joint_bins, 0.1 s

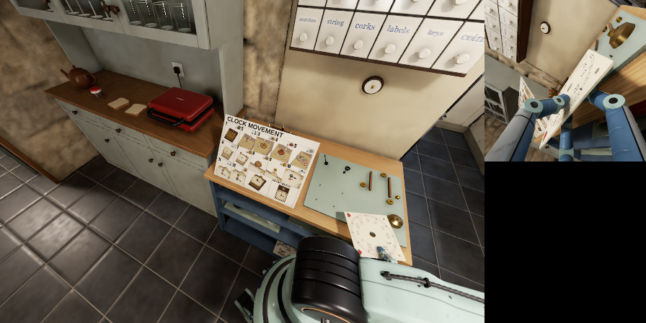R joints 149 83 118 71 96 -15, -130 -317 865, 73 -67 12, 8 -8 -99, 14, tips 0 0 144, 18 14 146, -17 13 147. Torso joints 281. Base. Camera 32 160 1529, 51 -42 -75, -64 -77 0

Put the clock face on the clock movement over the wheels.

128 127 129 129 127 129 37 128 128 128 128 128 128 128 128 128 128 128 128 128
